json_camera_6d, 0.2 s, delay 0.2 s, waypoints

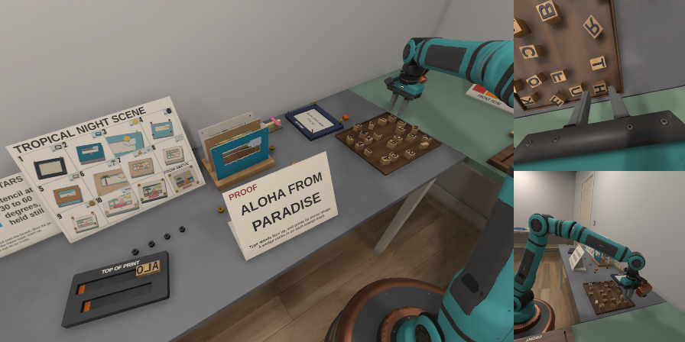R 556 -245 977, 5 69 72, -50 -61 62, 33. Base. Camera 632, -6 -68 -73
{"arm": {"position": [0.556, -0.245, 0.977], "rotation": [-0.867, 0.389, -0.312, -0.497, -0.612, 0.615], "gripper": 0.033}, "base": [0.000, 0.000, 0.000]}

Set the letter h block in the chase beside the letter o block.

{"arm": {"position": [0.557, -0.240, 0.984], "rotation": [-0.863, 0.401, -0.307, -0.501, -0.610, 0.614], "gripper": 0.034}, "base": [0.000, 0.000, 0.000]}
